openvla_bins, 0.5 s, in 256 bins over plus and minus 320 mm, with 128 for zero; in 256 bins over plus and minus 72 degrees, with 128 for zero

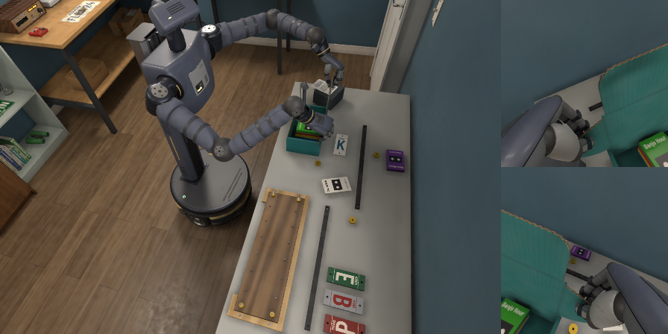R 286 -148 1255, 17 30 94, 96 18 -23, 0, tips 15 40 124, 21 54 125, 4 53 125, -12 52 122, -28 51 110. L 365 -370 1413, -2 83 56, -96 -18 23, 0, tips 16 -39 124, 21 -53 125, 4 -52 125, -13 -49 122, -28 -49 110. Base. Camera 1135, -8 -60 -80

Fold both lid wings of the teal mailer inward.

123 126 130 132 151 159 0 128 128 128 128 128 128 128 128 128 128 128 128 128 128 128 122 128 129 125 105 97 0 128 128 128 128 128 128 128 128 128 128 128 128 128 128 128 128 128 128
